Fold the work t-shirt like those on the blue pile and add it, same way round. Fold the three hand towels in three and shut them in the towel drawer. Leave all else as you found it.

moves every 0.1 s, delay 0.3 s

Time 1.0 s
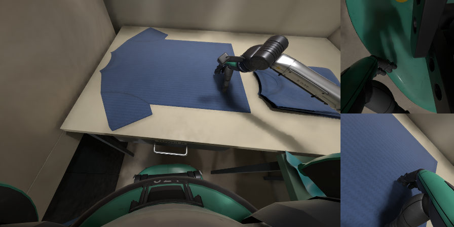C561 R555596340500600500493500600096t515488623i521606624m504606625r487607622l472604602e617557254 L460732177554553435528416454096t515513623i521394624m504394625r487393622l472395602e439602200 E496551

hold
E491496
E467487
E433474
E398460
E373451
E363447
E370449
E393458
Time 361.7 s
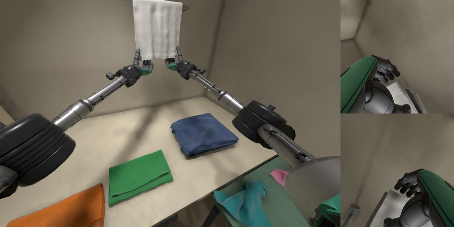C534 R504523432482435574466575557061t515509624i521585626m504585625r487584622l473587609e561552312 L460526414505436576476425438060t515491624i521416625m504415625r487416622l473413609e438545280 E483529

Rt500505500i500496500m500495500r500495500l500495500 Lt500494500i500505500m500505500r500505500l500505500
Rm500495500r500495500 L500498500i500505500r500505500
Rt500504500i500495500m500495500r500495500l499496500 Lt500495500i500505500m500505500r500505500l500504500
Rt500504500i500495500m500495500r500495500l499496500 Lt500496500i500505500m500505500r500505500l500504500
Rt500504500i500495500m500495500r500495500l500496500 Lt500496500i500505500m500505500r500505500l500504500
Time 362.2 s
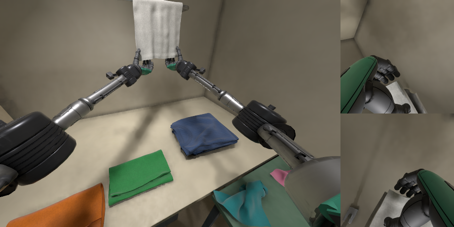C534 R504523432482435574466575557056t515511625i521583626m504582625r487582622l473584609e561552312 L460526414505436576476425438055t515488624i521419625m504418625r487418622l473415609e439545280 E483529

Rt500504500i500494500m500495500r500495500l500496500 Lt500496500i500505500m500505500r500505500l500504500
Rt500504500i500494500m500495500r500495500l500496500 Lt500496500i500505500m500505500r500505500l499504500
Rt500504500i500494500m500495500r500495500l500496500 Lt500496500i500505500m500505500r500505500l499504500
Rt500505500i500494500m500495500r500495500l500495500 Lt500496500i500505500m500505500r500505500l500504500
Rt500505500i500494500m500495500r500495500l500495500 Lt500496500i500505500m500505500r500506500l500505500
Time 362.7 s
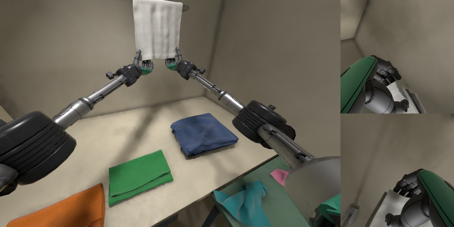C534 R504523432482435574466575557042t515517625i521575626m504574625r487574622l473577609e561552312 L460526414505436577476425438041t515482624i521427625m504426625r487426622l473422609e439544280 E483529

Rt500505500i500494500m500495500r500495500l500495500 Lt500496500i500505500m500505500r500506500l500505500
Rt500505500i500493500m500495500r500495500l500495500 Lt500496500i500505500m500505500r500506500l500505500
Rt500505500i500493500m500495500r500495500l500495500 Lt500495500i500505500m500505500r500506500l500505500
Rt500505500i500493500m500495500r500495500l500495500 Lt500495500i500505500m500505500r500506500l500505500
Rt500505500i500493500m500495500r500495500l500495500 Lt500495500i500505500m500505500r500506500l500505500
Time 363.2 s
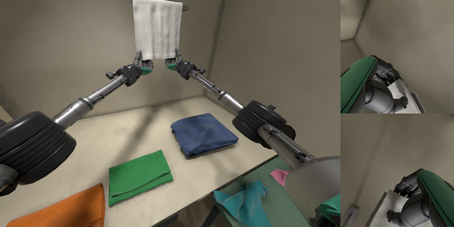C534 R504523432482435574466575557027t515524625i521565626m504566625r487566622l473570609e561552312 L460526414505436577476425438027t515476624i521434625m504434625r487435622l472429609e439544280 E483529

Rt500505500i500493500m500495500r500494500l500494500 Lt500495500i500506500m500505500r500506500l500506500
Rt500506500i500493499m500495500r500494500l500495500 Lt500495500i500506500m500505500r500506500l500506500
Rt500506500i500492499m500495500r500494500l500494500 Lt500495500i500506500m500505500r500506500l500506500
Rt500506500m500495500r500494500l500494500 Lt500495500i500506500m500505500r500506500l500506500
Rt500506500m500494500r500494500l500494500 Lt500495500i500506499m500505500r500505499l500506500
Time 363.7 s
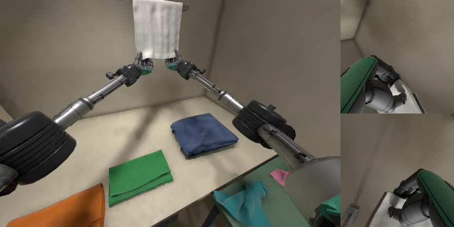C534 R504523432482435574466575557010t515532625i521555626m504558626r487558622l473562609e561552312 L460526414505436577476425438012t515469625i521442626m504441625r487444622l472437609e439544280 E483529

Rt500508499m500494500r500495500l500494500 Lt500494500i500506499m500505500l500506500
Rt500505499m500497500l500494500 Lt500493499m500505500l500506500
Rt501518494i498490496m500497498 Lt500491499m500505500
Rt503529488i497484493m501494496 Lt501485495i499509497m501503498
Rt504538481i497479490m501491494 Lt502473489i498515494m501506496
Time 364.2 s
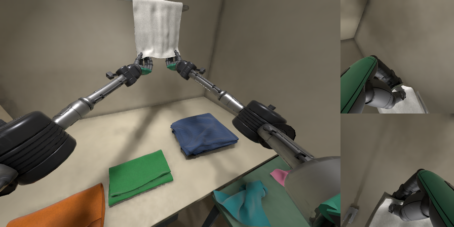C534 R504523432482435574466575557000t515536626i522550626m504550626r487549622l472553610e561552312 L460526414505436577476425438000t515464625i521448626m504449626r487452621l472447610e439544280 E483529

Rt504537482 Lt504462481i497521490m501510494
Ri495482491
Ri496481490 Li500521490
hold
Ri496480490
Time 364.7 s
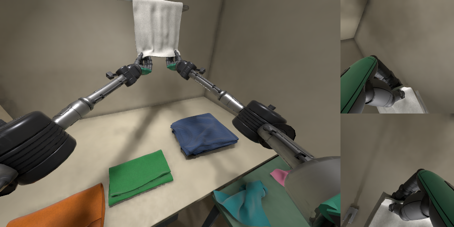C534 R504523432482435574466575557000t515538625i522549625m505549625r487547622l472548610e561552312 L460526414505436577476425438000t513462625i518449626m504451625r487452621l472451610e439544280 E483529

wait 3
R500499499 L500498499
R500494497499499500500 L500493497499500499500e492493499
R501488494497498500500 L500487494498499499500e485487498
R502479489497497500500 L500479489497499499500e478481496
R501476485496496500500 L501475485496499499500
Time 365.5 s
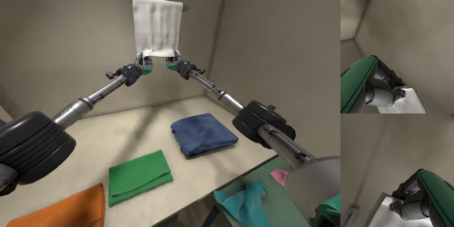C534 R504523432482436574466575557000t515539625i522550626m505550625r487547622l472548610e561552312 L461525414505436577476425439000t516462625i522450626m502453625r487452621l472451610e439544280 E483529

R501473482495496501500 L500472482495499499500
R502474480494496501500 L500473481495499499500
R502475479494495500500 L500473481495499498500
R502475478494495500500 L500473480495498498500
R502476477495495500500 L500474479494498498500
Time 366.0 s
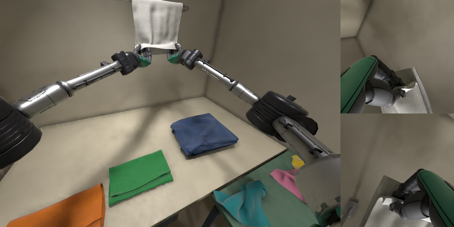C534 R504513426478441578463579549000t515539625i522550626m505550625r487547622l472549610e568545311 L460514408502441581476421443000t516462625i522450626m502453625r487452621l472451610e428536278 E483529

R501478476495495500500 L499476479494498498500
R501482480496495501500 L499481482496499498500
R501487485497496501500 L500486487497499499500
R501494493498498500500 L499493494
hold
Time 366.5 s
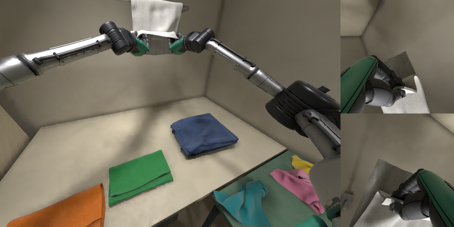C534 R505502414471449581459583538000t515539625i522550626m505550625r487547622l472549610e577537308 L460502398498449586475417450000t516461625i522450626m502453625r487452621l472451610e420525273 E483529

L499500500
hold
hold
hold
hold
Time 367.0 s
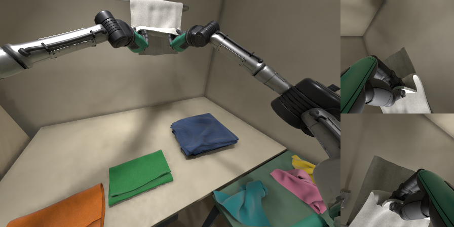C534 R505500412469451581458584535000t515539625i522550626m505550625r487547622l472549610e579535307 L460500395497451587475416452000t516461625i522450626m502453625r487452621l472451610e418522272 E483529

L500500500
hold
hold
hold
hold
hold
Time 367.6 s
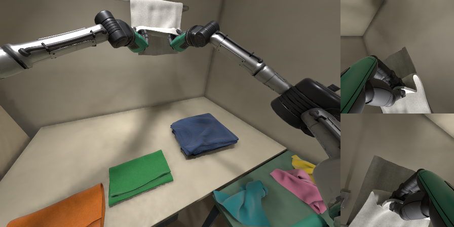C534 R505499412469450581458584535000t515539625i522550626m505550625r487547622l472549610e579535307 L460499396497451587475416451000t516461625i522450626m502453625r487452621l472451610e418522272 E483529

hold
B498500502
B488502512
B472504527
B459505539
B454505543
B460505538
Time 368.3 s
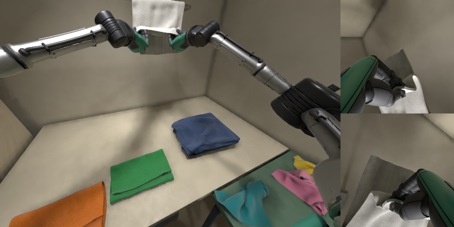C534 R505501412469451582458584534000t515539625i522550626m505550625r487547622l472549610e580535305 L460501396497451587475416452000t516461625i522450626m502453625r487452621l472451610e419522272 E483529

B474503525
hold
hold
hold
hold
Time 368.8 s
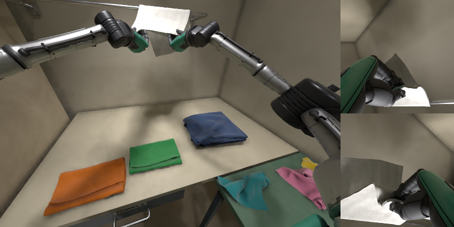C533 R505498411470449581458583536000t515539625i522550626m505550625r487547622l472549610e580536310 L460498395497450586474417451000t516461625i522450626m502453625r487452621l472451610e418523276 E483529

hold
hold
hold
hold
hold
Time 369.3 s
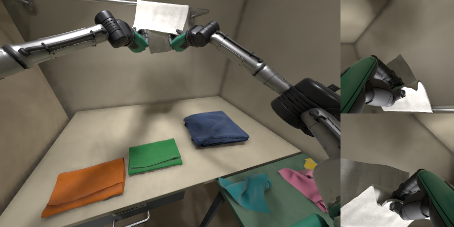C533 R505499412469450581458583535000t515539625i522550626m505550625r487547622l472549610e580535308 L460499396497450587475417451000t516461625i522450626m502453625r487452621l472451610e418522273 E483529

hold
hold
L500498497
hold
hold
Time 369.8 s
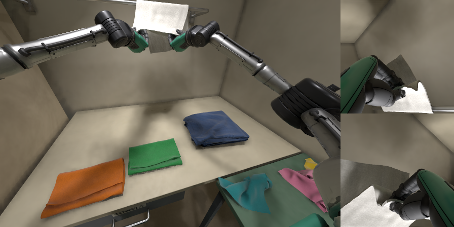C534 R505500412469451581458584535000t515539625i522550626m505550625r487547622l472549610e580535306 L460500396497451587475416452000t516461625i522450626m502453625r487452621l472451610e418522272 E483529

hold
hold
hold
R499499492498499500500 L498499493499500499500
R497499486496498500500 L496499486497500498500
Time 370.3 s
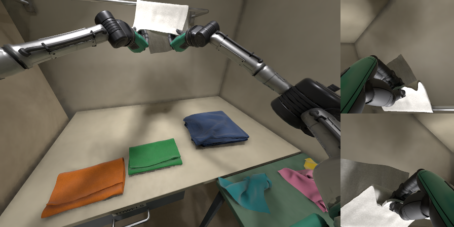C534 R505500412469450581458584535000t515539625i522550626m505550625r487547622l472549610e579535307 L460500396497451587475416451000t516461625i522450626m502453625r487452621l472451610e418522272 E483529

R495498477495498500500 L493498478495500497500
R493497471493497501500 L492497473493500496500
R492497467492496501500 L490497470493500496500
R492497468491496501500 L490497469493500496500
R493498468491496500500 L490498470493500496500
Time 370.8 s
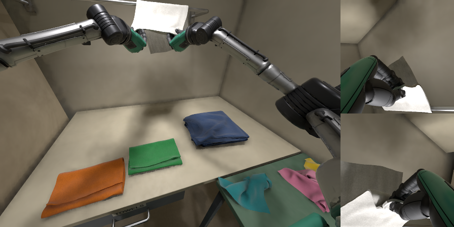C534 R503500405468455583457585529000t515539625i522550626m505550625r487547622l472549610e582535306 L458500389495455589472415456000t516461625i522450626m502453625r487452622l472451610e414522269 E483529

R493498469492496500500m500491495 L490497471493500496500
R493498469492496501500 L490498471492500495500
R493498469492497501500l501499499 L491498471492500495500
R495498474493497501500 L492498476494500496500
R497498481495498500500 L493498483496500498500
